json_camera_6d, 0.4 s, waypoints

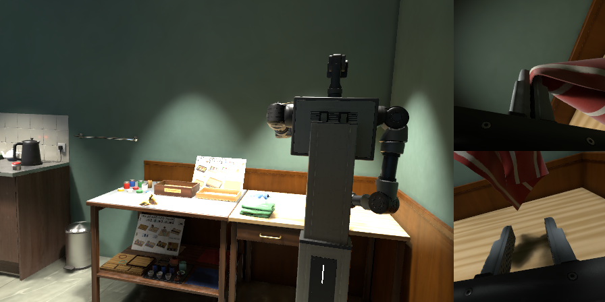R 675 241 1878, 33 -3 94, 94 7 -33, 38. L 702 -118 2009, 32 10 94, -3 100 -9, 2. Base. Camera 1423, 3 -99 -12
{"right": {"position": [0.675, 0.241, 1.878], "rotation": [0.058, -0.997, -0.049, 0.941, 0.071, -0.330], "gripper": 0.038}, "left": {"position": [0.702, -0.118, 2.009], "rotation": [0.945, 0.002, -0.326, -0.034, 0.995, -0.093], "gripper": 0.002}, "base": [0.000, 0.000, 0.000]}

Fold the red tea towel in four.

{"right": {"position": [0.676, 0.240, 1.879], "rotation": [0.058, -0.997, -0.049, 0.941, 0.071, -0.330], "gripper": 0.038}, "left": {"position": [0.702, -0.118, 2.008], "rotation": [0.945, -0.007, -0.327, -0.026, 0.995, -0.095], "gripper": 0.004}, "base": [0.000, 0.000, 0.000]}
